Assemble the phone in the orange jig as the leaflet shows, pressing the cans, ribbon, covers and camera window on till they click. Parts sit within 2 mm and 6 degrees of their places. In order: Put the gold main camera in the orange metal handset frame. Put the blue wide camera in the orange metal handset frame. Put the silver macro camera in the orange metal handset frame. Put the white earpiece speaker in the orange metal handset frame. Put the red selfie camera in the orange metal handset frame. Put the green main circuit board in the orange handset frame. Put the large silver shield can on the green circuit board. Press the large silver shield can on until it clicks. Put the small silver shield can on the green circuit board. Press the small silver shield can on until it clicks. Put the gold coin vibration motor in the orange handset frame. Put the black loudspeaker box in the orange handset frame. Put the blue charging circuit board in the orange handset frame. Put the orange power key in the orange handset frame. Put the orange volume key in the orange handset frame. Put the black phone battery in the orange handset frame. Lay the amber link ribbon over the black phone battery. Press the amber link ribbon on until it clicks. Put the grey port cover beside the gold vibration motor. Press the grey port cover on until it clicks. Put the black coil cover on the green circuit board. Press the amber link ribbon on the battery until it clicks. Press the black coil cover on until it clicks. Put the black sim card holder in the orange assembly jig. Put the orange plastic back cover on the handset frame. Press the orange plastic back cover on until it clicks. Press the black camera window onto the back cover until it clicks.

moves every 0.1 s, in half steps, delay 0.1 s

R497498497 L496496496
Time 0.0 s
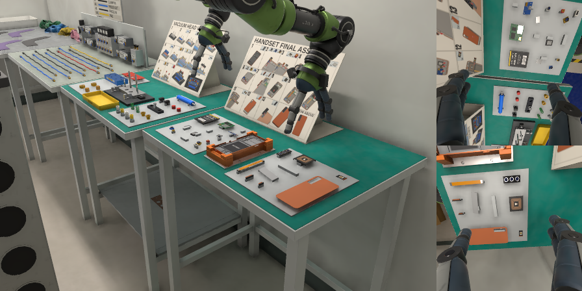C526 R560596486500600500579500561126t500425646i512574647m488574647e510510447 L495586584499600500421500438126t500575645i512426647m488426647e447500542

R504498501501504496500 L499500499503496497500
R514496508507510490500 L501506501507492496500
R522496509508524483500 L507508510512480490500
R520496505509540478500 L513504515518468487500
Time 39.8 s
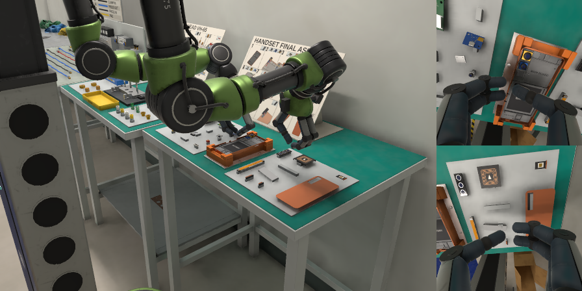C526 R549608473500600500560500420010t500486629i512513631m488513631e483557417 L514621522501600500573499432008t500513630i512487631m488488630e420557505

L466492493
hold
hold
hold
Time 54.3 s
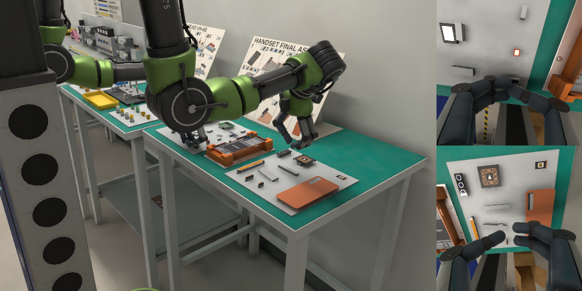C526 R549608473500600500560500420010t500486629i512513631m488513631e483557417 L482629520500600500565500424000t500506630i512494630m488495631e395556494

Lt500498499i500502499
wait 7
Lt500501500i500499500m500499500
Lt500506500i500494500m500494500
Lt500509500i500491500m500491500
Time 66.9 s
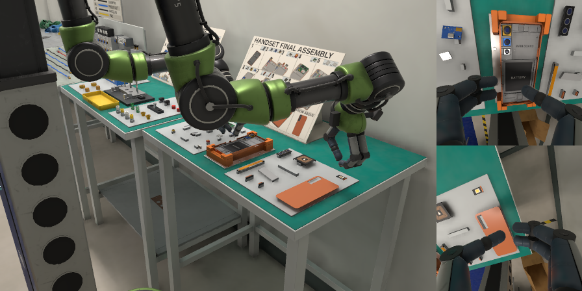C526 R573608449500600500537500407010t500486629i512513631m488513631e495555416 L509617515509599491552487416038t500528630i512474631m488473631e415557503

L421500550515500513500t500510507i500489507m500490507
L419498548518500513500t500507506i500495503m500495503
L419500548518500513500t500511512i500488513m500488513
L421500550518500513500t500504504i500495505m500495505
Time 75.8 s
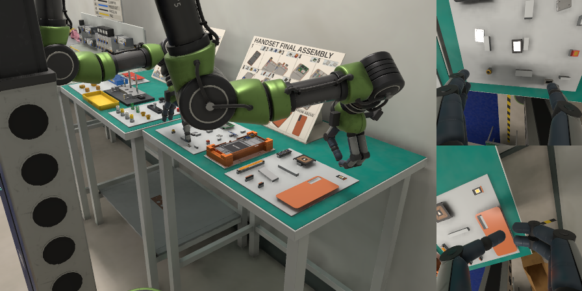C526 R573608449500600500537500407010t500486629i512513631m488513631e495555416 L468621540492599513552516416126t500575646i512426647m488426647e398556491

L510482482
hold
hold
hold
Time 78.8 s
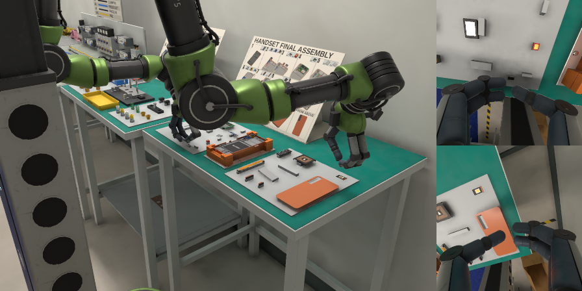C526 R573608449500600500537500407010t500486629i512513631m488513631e495555416 L476628523499600500564501424008t500512627i512487629m488487629e393556491

hold
Lt500501500
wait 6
L499506499499500499500
L497510500
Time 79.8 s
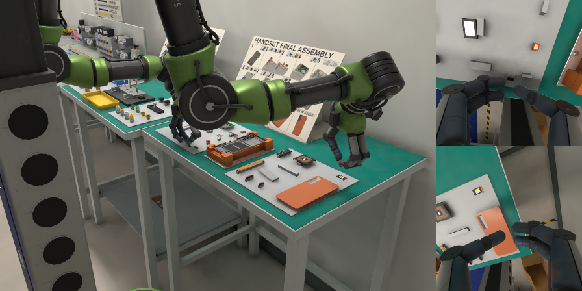C526 R573608449500600500537500407010t500486629i512513631m488513631e495555416 L476628523500600500564500424012t500515629i512486631m488486631e393556491

L497514500499502499500
L497514500
L499512501
L500508500
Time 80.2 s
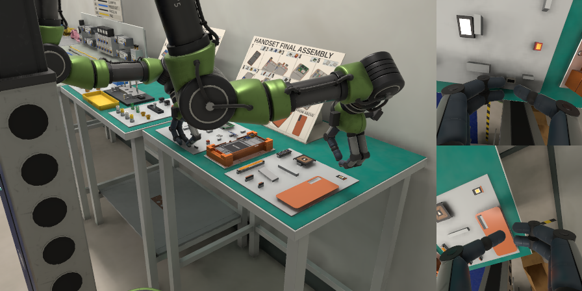C526 R573608449500600500537500407010t500486629i512513631m488513631e495555416 L476630523500600499564499423012t500515629i512486631m488486631e394556491

hold
hold
hold
Lt500496500i500504500m500504500
Lt500495500i500505500m500505500
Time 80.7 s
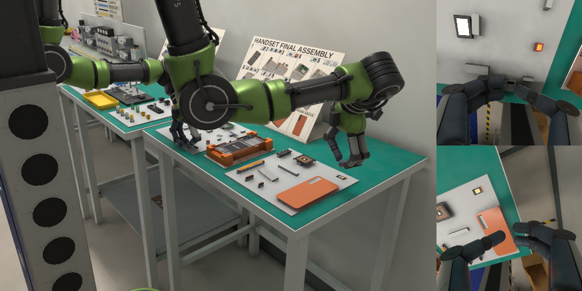C526 R573608449500600500537500407010t500486629i512513631m488513631e495555416 L476631523500600499564499423012t500515629i512486631m488486631e394556491

Lt500495500i500505500m500505500
Lt500495500i500505500m500505500
L497500500t500499500i500500499m500505500
Lt500499499i500502499m500500499
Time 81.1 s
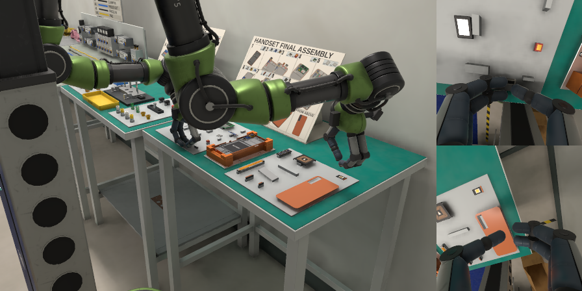C526 R573608449500600500537500407010t500486629i512513631m488513631e495555416 L476631523500600499564499423004t500511630i512489632m488492631e394556491

Lt500497498i500503498m500500499
hold
Li500504498
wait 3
L499496499
L500492500
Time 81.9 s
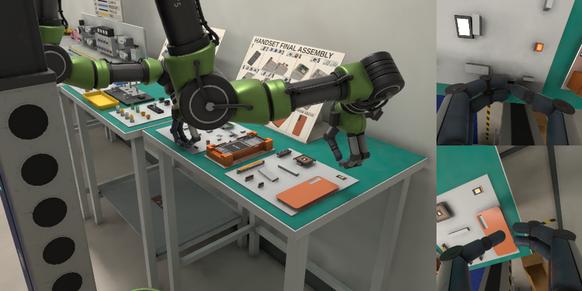C526 R573608449500600500537500407010t500486629i512513631m488513631e495555416 L476631523500600499564499423004t500511630i512488631m488492630e394556491

L513484498
L528476496
L558462493
L583452491
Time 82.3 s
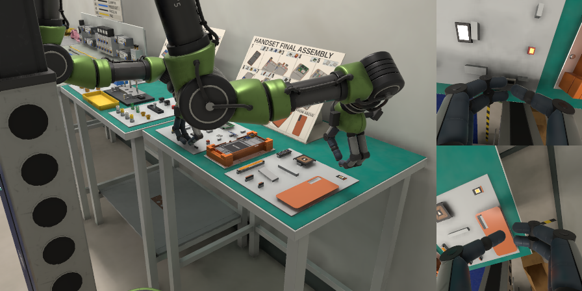C526 R573608449500600500537500407010t500486629i512513631m488513631e495555416 L478629523500600499564500423003t500511630i512488631m488492630e395556492

L607452488
L617462486
L620476486
L620488486
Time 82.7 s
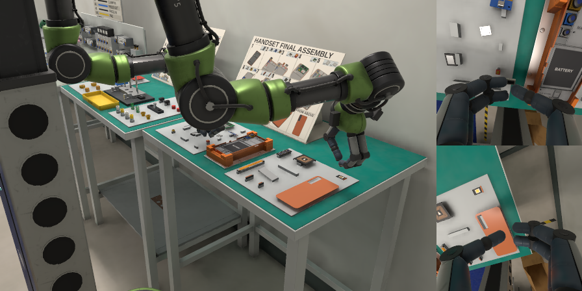C526 R573608450500600500537500407010t500486629i512513631m488513631e495555416 L496621521500600500564500423003t500511630i512488631m488492630e405558499

L620494486501502499500
L620498486
L618502488
L611506487
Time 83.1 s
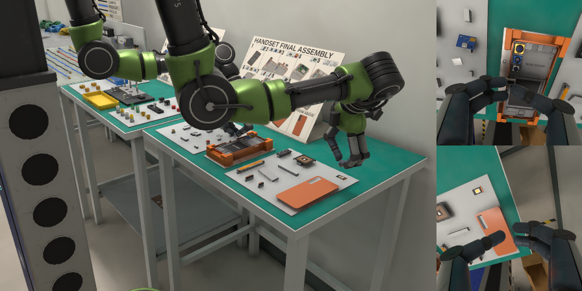C526 R573608449500600500537500407010t500486629i512513631m488513631e495555416 L517621519500600500563501422003t500511630i512488631m488492630e422557505

L589508491
L563508492
L534506495
hold
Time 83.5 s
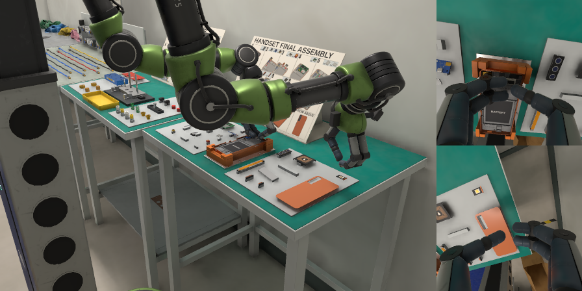C526 R574609449500600500537500407010t500486629i512513631m488513631e495555416 L531622518499600500563501422003t500511630i512488631m488492630e437553509

hold
hold
hold
hold
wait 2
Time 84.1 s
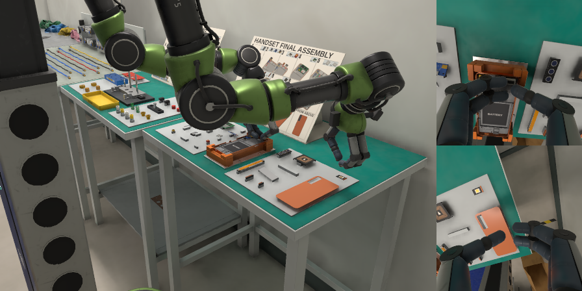C526 R573608449500600500537500407010t500486629i512513631m488513631e495555416 L533623517500600500563500422003t500511630i512488631m488492630e439552509

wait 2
L497502500
L499506501499500501500
L499506501
L499504501
hold
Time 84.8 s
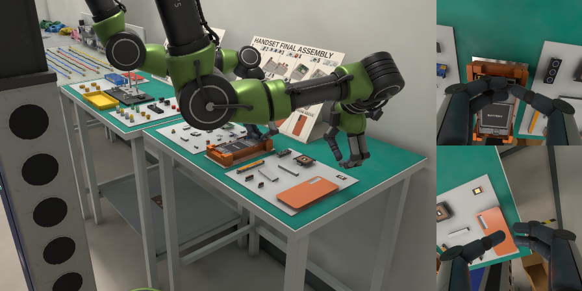C526 R573608449500600500537500407010t500486629i512513631m488513631e495555416 L533624517500600500563500422003t500511630i512488631m488492630e440552509

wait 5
Lt500499499i500502499
Lt500499500i500501500
Lt500502500i500498500m500498500
Lt500503500i500497500m500497500
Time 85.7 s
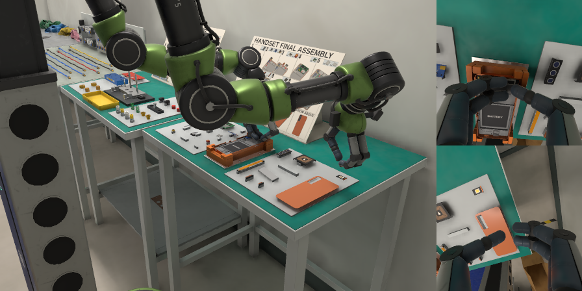C526 R573608449500600500537500407010t500486629i512513631m488513631e495555416 L533624517499600500563500422004t500511630i512488631m488492630e440552509

Lt500504500i500496500m500496500
L497498500i500498500m500496500
hold
Lt500502500
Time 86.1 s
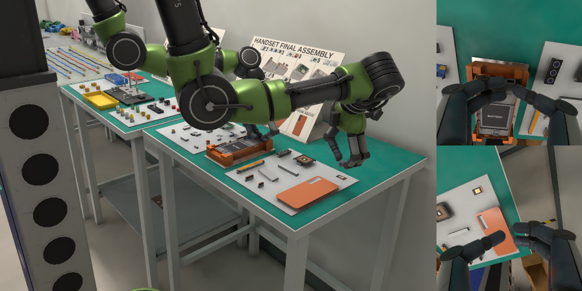C526 R573608449500600500537500407010t500486629i512513631m488513631e495555416 L533624518499600500563500422009t500513630i512486631m488490630e440552509

hold
Lt500502500
Lt500502501
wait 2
L484494499
L469488499
L440480498t500500501
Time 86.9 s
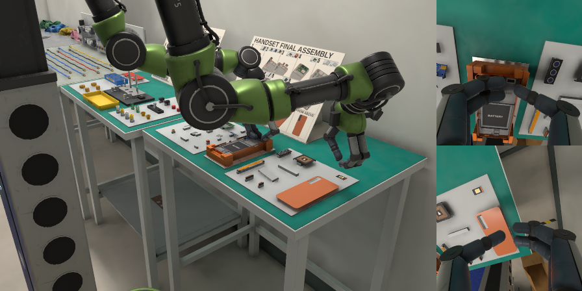C526 R573608449500600500537500407010t500486629i512513631m488513631e495555416 L533624518500600500563500422012t500515629i512485632m488487630e439552509

L422476497t500499499i500501499m500499500
L423480496
L440486498t500499499
L463494499
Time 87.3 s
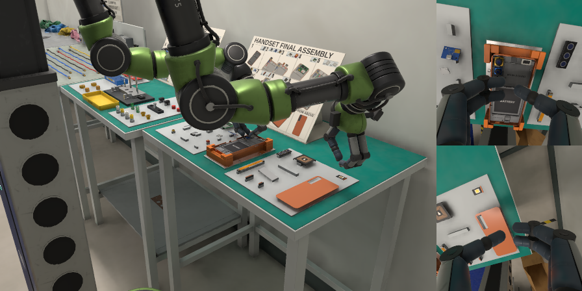C526 R573608449500600500537500407010t500486629i512513631m488513631e495555416 L523621517500600500563500422012t500516630i512486631m488487630e428556507

hold
hold
hold
hold
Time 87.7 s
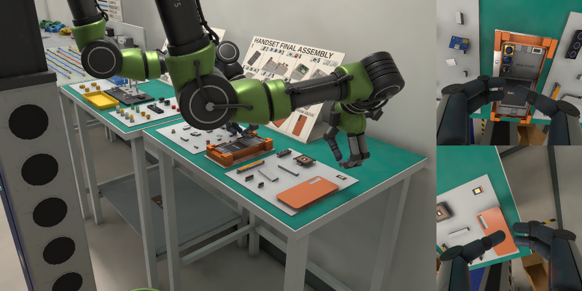C526 R573608449500600500537500407010t500486629i512513631m488513631e495555416 L517620517500600500563500422012t500515629i512486631m488486630e424556506

hold
L483500504t500499499i500501499m500501500
L467500510500498500500t500497498i500503498m500502499
L436504523500496500500t500499500i500501500m500501500
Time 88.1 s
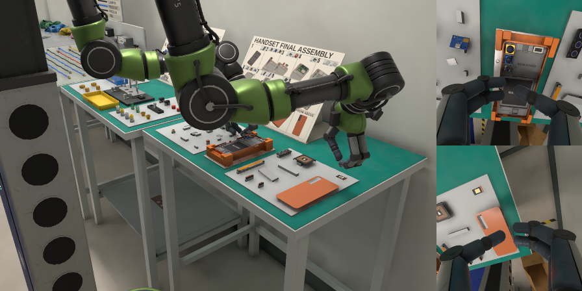C526 R573608449500600500537500407010t500486629i512513631m488513631e495555416 L516620517499600500563500422011t500515629i512486630m488487630e424556506

L410506532501494499500t500498499i500502499m500501499
L390516539501492499500t500501501i500499501m500499501
L386522538501492499500
L407528532500494500500
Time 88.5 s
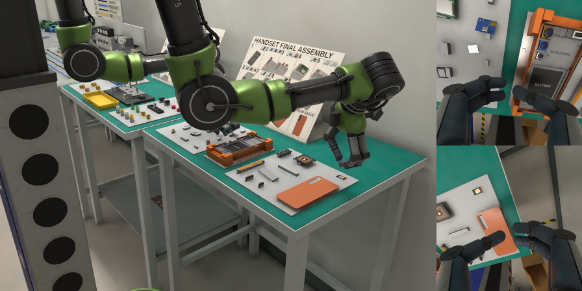C526 R573608449500600500537500407010t500486629i512513631m488513631e495555416 L502621523500600500566500425009t500513628i512488630m488487630e413558503

L432528522
L462520512501498501500
L482510505
hold
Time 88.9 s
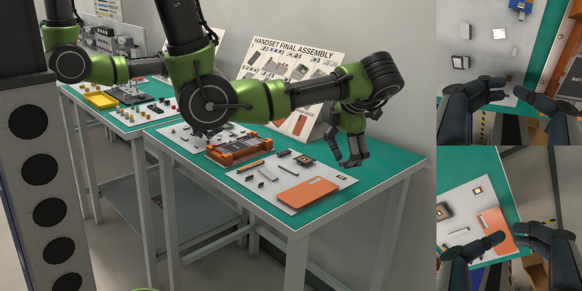C526 R573608449500600500537500407010t500486629i512513631m488513631e495555416 L491626526500600500568500426010t500514629i512487630m488487631e404557498

hold
hold
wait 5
L497504500
L499510501499498499500
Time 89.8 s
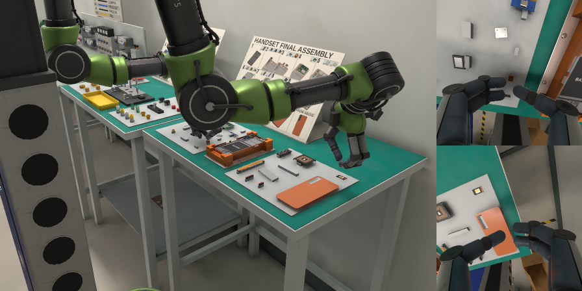C526 R573608449500600500537500407010t500486629i512513631m488513631e495555416 L491626527500600500568500426010t500514629i512487630m488487631e404557498

L499514501
L500514500
L499510499500498500500
L499506499
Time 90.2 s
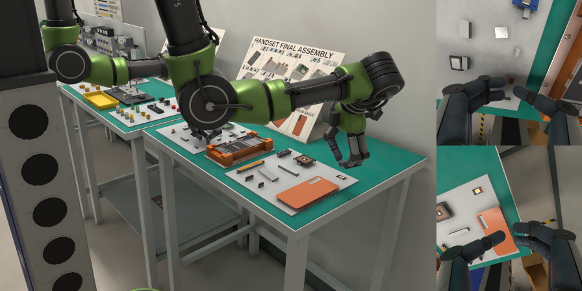C526 R573608449500600500537500407010t500486629i512513631m488513631e495555416 L491628527500600500568500427010t500514629i512487630m488487631e404557498

L499504499
hold
hold
hold
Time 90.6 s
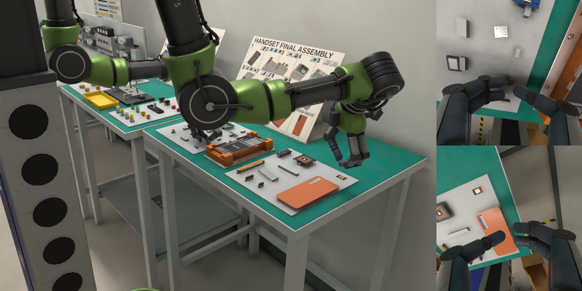C526 R573608449500600500537500407010t500486629i512513631m488513631e495555416 L491629527500600500569500427010t500514629i512487630m488487631e404557498

Lt500497500i500504500m500504500
Lt500496500i500505500m500505500
Lt500496500m500505500
Lt500496500i500505500m500505500
Lt500496500i500505500m500505500
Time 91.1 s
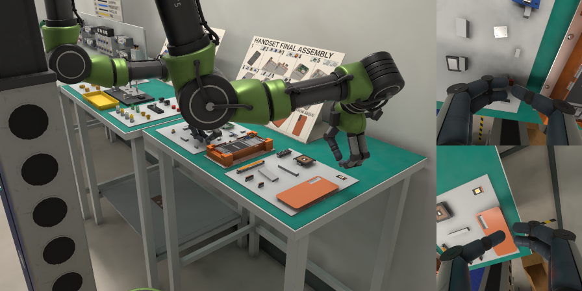C526 R573608449500600500537500407010t500486629i512513631m488513631e495555416 L491629527500600500569500427002t500510629i512491630m488491631e404557498

Lt500496500
Lt500500499i500501499m500500499
Lt500499499m500500499
Lt500498499i500503498m500501499
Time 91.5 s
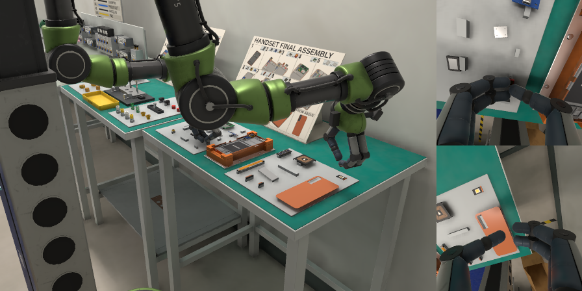C526 R573608449500600500537500407010t500486629i512513631m488513631e495555416 L491629527500600500569500427000t500509629i512493631m488495630e404557498

hold
hold
L497500500
hold
hold
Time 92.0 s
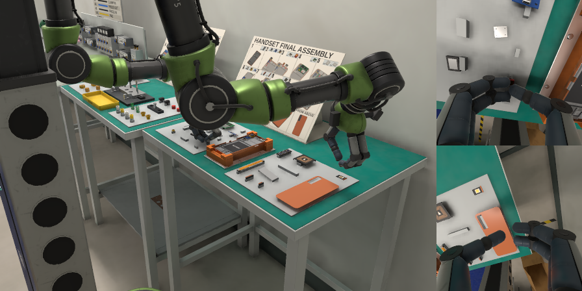C526 R573608449500600500537500407010t500486629i512513631m488513631e495555416 L491629527500600500569500427000t500508629i512493631m488496630e404557498

L513492498
L531484495
L563466492
L591456488500502500500
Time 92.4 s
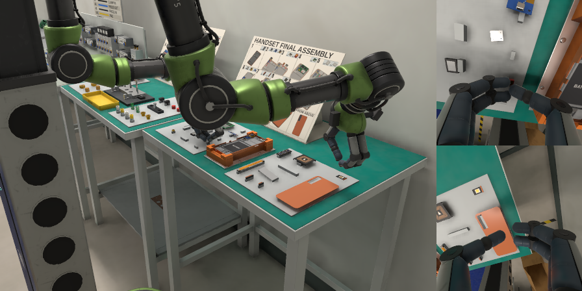C526 R573608449500600500537500407010t500486629i512513631m488513631e495555416 L494628526500600500569500428000t500508629i512493631m488496630e406558499

L615456485
L625466483
L626482482
L618496482
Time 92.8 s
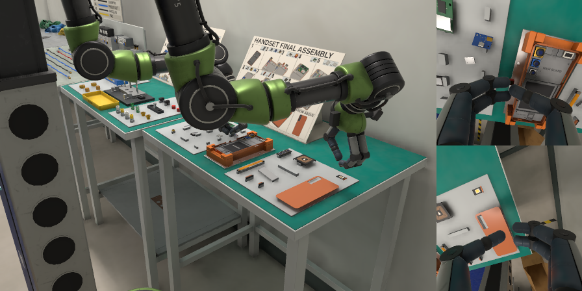C526 R573608450500600500537500407010t500486629i512513631m488513631e495555416 L513621524500600500568500427000t500508630i512493631m488496630e419557505

L594506485
L567510491
L537508495
hold
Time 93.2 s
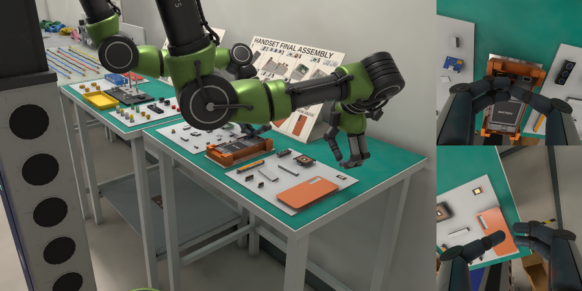C526 R574609449500600500537500407010t500486629i512513631m488513631e495555416 L529622522499600500568500427000t500508630i512493631m488496630e434554509

hold
hold
hold
hold
hold
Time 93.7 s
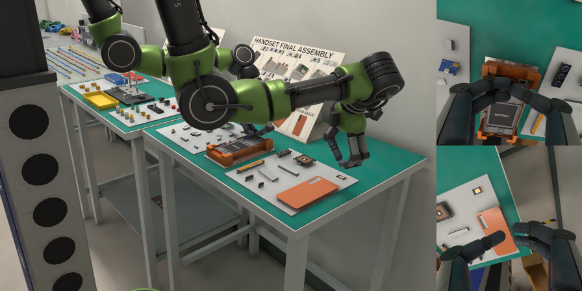C526 R573608449500600500537500407010t500486629i512513631m488513631e495555416 L530623521500600500568500427000t500508629i512493631m488496630e436553509

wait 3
L497500500
L499502501
hold
hold
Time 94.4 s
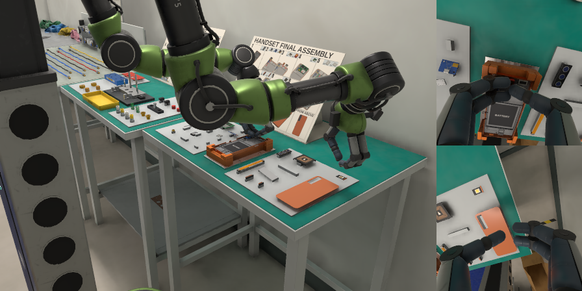C526 R573608449500600500537500407010t500486629i512513631m488513631e495555416 L530623522500600500568500427000t500508629i512493631m488496630e436553509

L497500500
hold
hold
hold
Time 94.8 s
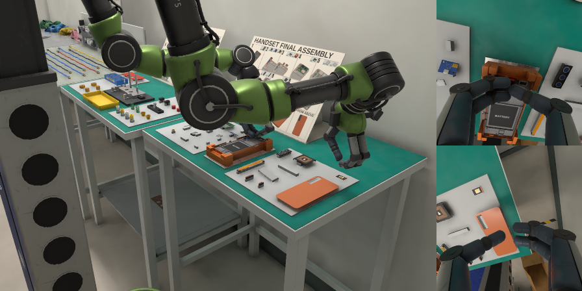C526 R573608449500600500537500407010t500486629i512513631m488513631e495555416 L530623522500600500568500427000t500508629i512493631m488496630e436553509

L497500500
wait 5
L499498499
hold
hold
Lt500499499i500501499
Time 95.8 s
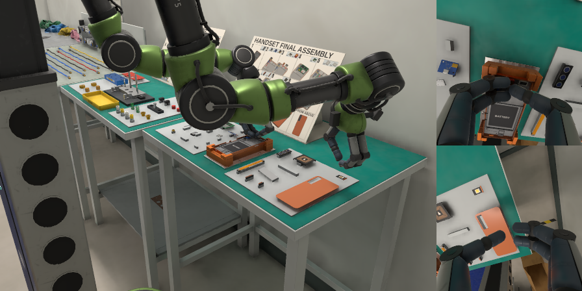C526 R573608449500600500537500407010t500486629i512513631m488513631e495555416 L530624522500600500568500427000t500508630i512493631m488496630e436553509

Lt500499500i500501500
Lt500502500i500498500m500498500
Lt500503500i500497500m500497500
Lt500504500i500496500m500495500
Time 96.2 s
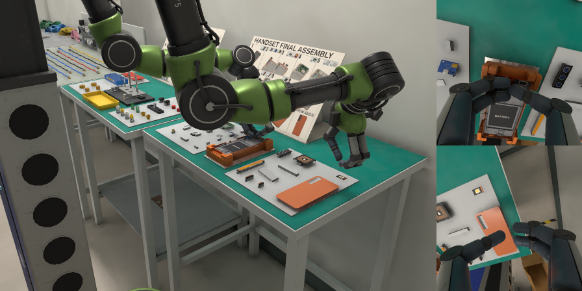C526 R573608449500600500537500407010t500486629i512513631m488513631e495555416 L530623522500600500568500427000t500509630i512493631m488496630e436553509

Lm500495501
Lt500501500m500496501
hold
hold
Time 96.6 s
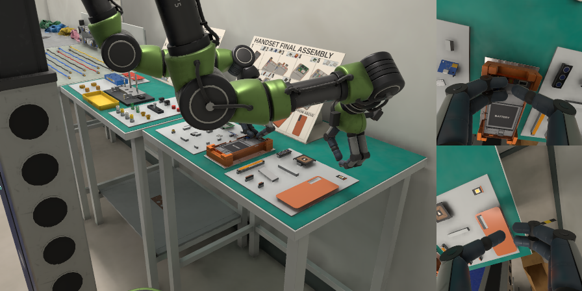C526 R573608449500600500537500407010t500486629i512513631m488513631e495555416 L530623522500600500568500427005t500512630i512489631m488491630e436553509

Li500500499
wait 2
L497496500
L496492499
L484488499
L469486496
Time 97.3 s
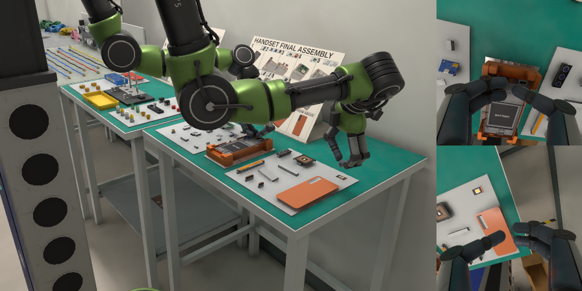C526 R573608449500600500537500407010t500486629i512513631m488513631e495555416 L530623522500600500568500427006t500512630i512489630m488490630e436553509

L443484495
L423486490
L424488491
L439490494
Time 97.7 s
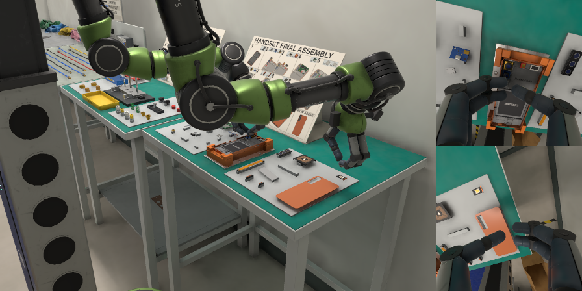C526 R573608449500600500537500407010t500486629i512513631m488513631e495555416 L521621520500600500568500427006t500512630i512489630m488490630e428555507

L463494496
hold
hold
hold
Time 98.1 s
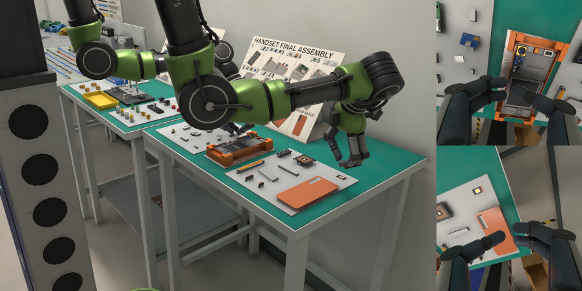C526 R573608449500600500537500407010t500486629i512513631m488513631e495555416 L515620520500600500568500427006t500512630i512489630m488490630e421557505

hold
hold
L497498503500510500500
L498500509500522500500
L497500519500542500500
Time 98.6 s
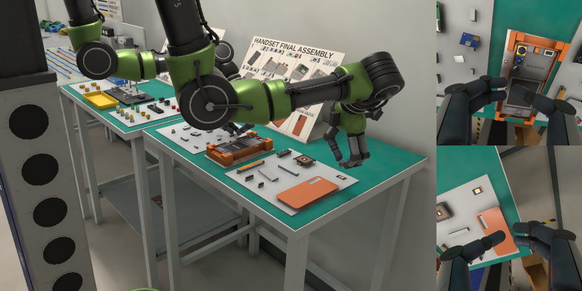C526 R573608449500600500537500407010t500486629i512513631m488513631e495555416 L515620520500600500567500426006t500512630i512489630m488490630e421557505

L496500526500558500500
L495500533500572500500
L492500533500578500500
L492500536500582500500
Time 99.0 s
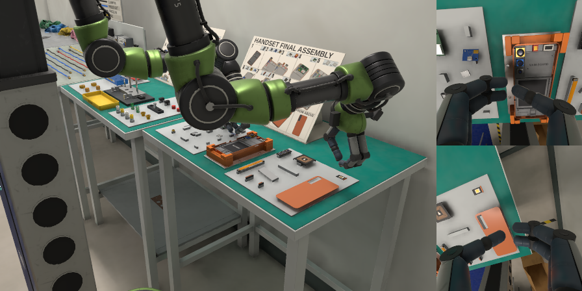C526 R573608449500600500537500407010t500486629i512513631m488513631e495555416 L514620524500600500543500410006t500512630i512489630m488490630e426556508

L492498536500584500500
L492500536500584500500
L492500536501582499500
L491500535509576490500
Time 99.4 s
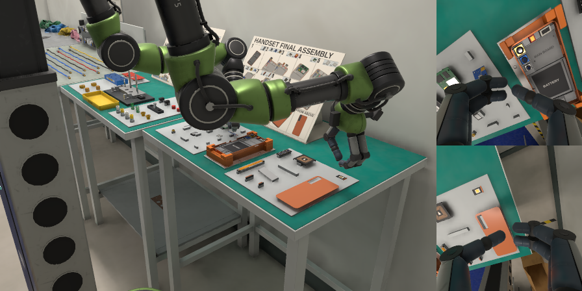C526 R573608449500600500537500407010t500486629i512513631m488513631e495555416 L513620529501600501502501400006t500512630i512489630m488490630e435553513

L489500533517570478500
L488500532524570473500
L488500532528574472500
L489500533528582477500
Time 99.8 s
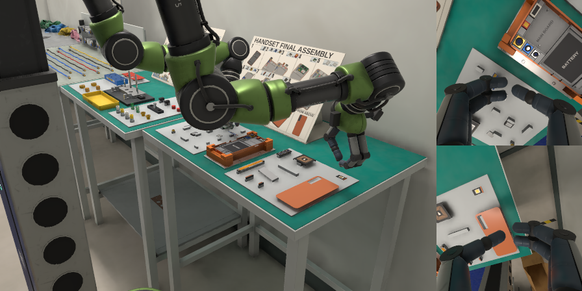C526 R573609449500600500537500407010t500486629i512513631m488513631e495555416 L512621536512599506455511411006t500512630i512489630m488490630e435553513

L491502535529588486500
L492500536528594496500
L491502535526596504500
L491500535521596513500
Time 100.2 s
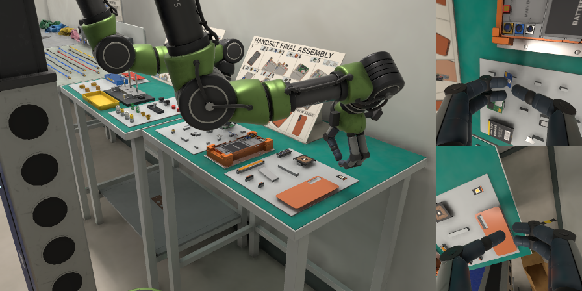C526 R573608449500600500537500407010t500486629i512513631m488513631e495555416 L511621541526596512424528441006t500512630i512489630m488490630e431555511

L492500536517596520500
L495500536510590531500
L495500536505584537500t500504499i500496500m500495500
L496500537498576541500t500508499i500492500m500491500
